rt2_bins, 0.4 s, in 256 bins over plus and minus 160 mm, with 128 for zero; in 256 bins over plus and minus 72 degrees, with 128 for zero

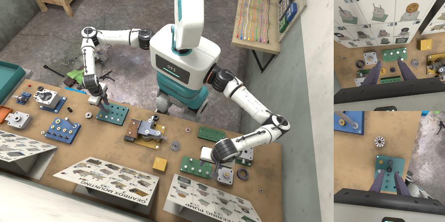R 430 -287 86, -1 0 -100, -94 -35 0, 37. L 400 400 213, 0 0 -100, 35 -94 0, 60. Base. Camera 674 333 1090, -39 -26 -88, -59 81 2

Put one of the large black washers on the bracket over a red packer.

0 129 128 117 128 128 128 182 128 128 128 128 128 128 136 128 128 128
